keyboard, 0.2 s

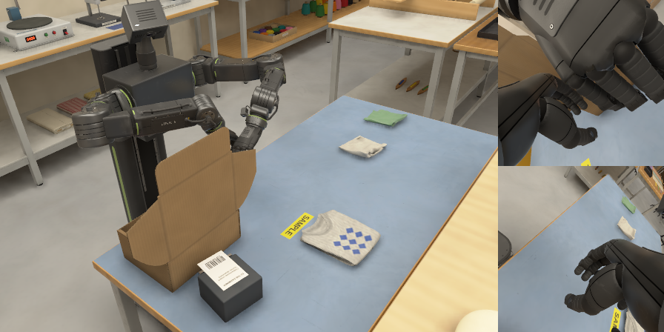R -111 710 1157, -9 99 -11, 64 14 76, 29, tips 12 18 104, 18 60 105, 3 60 105, -10 60 102, -23 62 91. L -41 710 1098, 5 99 -15, 64 9 76, 28, tips 13 -19 104, 17 -59 105, 3 -60 105, -11 -60 102, -23 -62 92. Base. Camera 882, -2 55 84, 100 4 0

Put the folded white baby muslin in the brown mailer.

B 0 41 0.1
